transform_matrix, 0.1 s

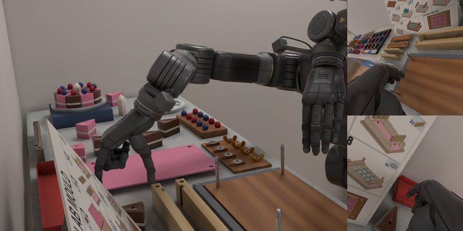R 688 -82 970, 0 0 -100, 86 -52 0, 59, tips 15 -4 124, 15 97 125, 6 43 74, -10 40 66, -22 39 60. L 356 101 1014, 0 0 -100, -86 -50 0, 96, tips 15 12 123, 21 -106 124, 4 -106 125, -13 -107 122, -28 -104 102. Base. Camera 1089 675 1337, -55 -79 -28, -81 59 -7
right matrix: 0.516 0.856 0.002 0.688 0.856 -0.516 0.003 -0.082 0.003 0.000 -1.000 0.970; gripper: 0.059; thumb: 0.015 -0.004 0.124; index: 0.015 0.097 0.125; middle: 0.006 0.043 0.074; ring: -0.010 0.040 0.066; little: -0.022 0.039 0.060
left matrix: 0.502 -0.865 0.001 0.356 -0.865 -0.502 -0.001 0.101 0.001 0.000 -1.000 1.014; gripper: 0.096; thumb: 0.015 0.012 0.123; index: 0.021 -0.106 0.124; middle: 0.004 -0.106 0.125; ring: -0.013 -0.107 0.122; little: -0.028 -0.104 0.102
base: 0.000 0.000 0.000

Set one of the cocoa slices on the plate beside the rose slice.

right matrix: 0.515 0.857 0.003 0.689 0.857 -0.515 0.004 -0.083 0.005 0.001 -1.000 0.946; thumb: 0.015 -0.003 0.124; middle: 0.006 0.044 0.073; little: -0.022 0.039 0.059
left matrix: 0.502 -0.865 0.002 0.356 -0.865 -0.502 0.000 0.101 0.001 -0.002 -1.000 1.014
